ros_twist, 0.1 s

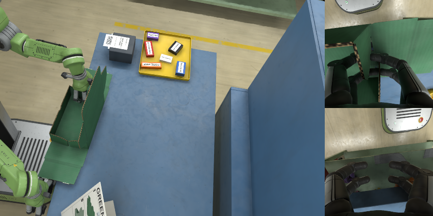R 316 -340 768, 2 7 -100, 8 99 7, 42, tips 18 -30 131, 18 28 130, -18 28 130, -18 -29 130. L 392 118 831, 18 -3 -98, 21 98 1, 0, tips 19 -12 128, 18 -25 133, -18 -6 129, -18 9 128. Base. Camera 641 -627 2064, 6 52 -85, 99 11 13

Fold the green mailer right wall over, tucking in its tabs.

right_twist: {linear: {x: 0.057, y: 0.046, z: 0.186}, angular: {x: 0.00, y: 0.00, z: 0.00}}
right_gripper: {position: 0.048}
right_thumb: {thumb_x: 0.000, thumb_y: 0.000, thumb_z: 0.000}
right_index: {index_x: 0.000, index_y: 0.000, index_z: 0.000}
right_middle: {middle_x: 0.000, middle_y: 0.000, middle_z: 0.000}
right_ring: {ring_x: 0.000, ring_y: 0.000, ring_z: 0.000}
left_twist: {linear: {x: 0.000, y: 0.000, z: 0.000}, angular: {x: 0.00, y: 0.00, z: 0.00}}
left_gripper: {position: 0.000}
left_thumb: {thumb_x: 0.000, thumb_y: 0.000, thumb_z: 0.000}
left_index: {index_x: 0.000, index_y: 0.000, index_z: 0.000}
left_middle: {middle_x: 0.000, middle_y: 0.000, middle_z: 0.000}
left_ring: {ring_x: 0.000, ring_y: 0.000, ring_z: 0.000}
cmd_vel: {linear: {x: 0.000, y: 0.000}, angular: {z: 0.00}}
